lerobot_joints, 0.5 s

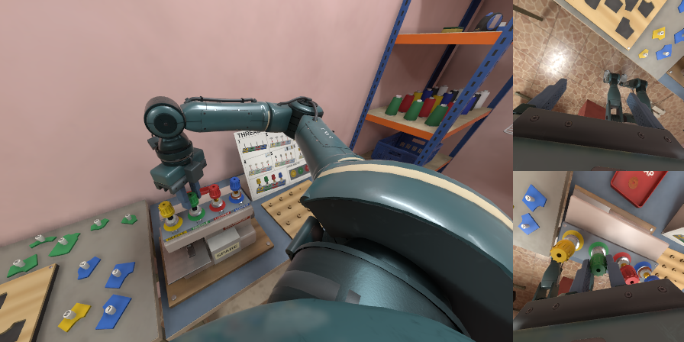R joints 93 51 -82 116 96 -99 48, 402 -199 1022, 0 0 -100, 29 -96 0, 29. L joints -6 114 26 123 120 -92 40, 323 329 1112, 0 0 -100, 0 -100 0, 110. Torso joints 397. Base. Head -51 37. Camera 84 -68 1339, 50 -62 -60, -78 -63 0
{"right_j1.pos": 92.6, "right_j2.pos": 51.4, "right_j3.pos": -81.8, "right_j4.pos": 115.7, "right_j5.pos": 96.2, "right_j6.pos": -98.5, "right_j7.pos": 48.2, "right_grip.pos": 26, "left_j1.pos": -6.5, "left_j2.pos": 113.6, "left_j3.pos": 25.7, "left_j4.pos": 123.0, "left_j5.pos": 119.6, "left_j6.pos": -91.6, "left_j7.pos": 40.2, "left_grip.pos": 100, "t1.pos": 396.8, "forward.pos": 0.0, "left.pos": 0.0, "turn_left.pos": 0.0, "pan.pos": -51.0, "tilt.pos": 37.1}

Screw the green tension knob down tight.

{"right_j1.pos": 94.2, "right_j2.pos": 51.7, "right_j3.pos": -83.8, "right_j4.pos": 115.9, "right_j5.pos": 96.5, "right_j6.pos": -97.3, "right_j7.pos": 111.7, "right_grip.pos": 0, "left_j1.pos": -6.5, "left_j2.pos": 113.6, "left_j3.pos": 25.6, "left_j4.pos": 123.1, "left_j5.pos": 119.5, "left_j6.pos": -91.5, "left_j7.pos": 40.2, "left_grip.pos": 100, "t1.pos": 397.4, "forward.pos": 0.0, "left.pos": 0.0, "turn_left.pos": 0.0, "pan.pos": -50.9, "tilt.pos": 37.1}
